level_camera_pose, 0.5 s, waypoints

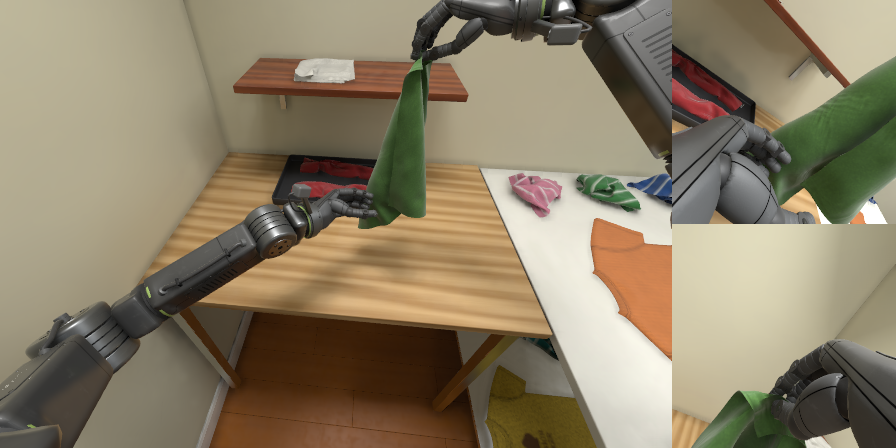R 129 124 473, -58 79 20, -71 -61 35, 0, tips 13 41 101, 19 50 105, 4 48 105, -10 44 102, -24 46 92. L 65 370 425, 99 13 0, 3 -19 -98, 46, tips 13 -10 104, 18 -69 105, 3 -69 105, -10 -70 102, -23 -71 92. Base. Head 6 45. Camera 1471, 0 70 71, 100 0 0
R532531368442579520429439535000t500500500i500500500m500500500r500500500l500500500 L516593356599513500503481402046t500500500i500500500m500500500r500500500l500500500 B500500500 E500500

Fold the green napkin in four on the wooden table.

Rt504518490i498486494m500493497 L524591356599513496499479402046r500499500l499500500 E500501
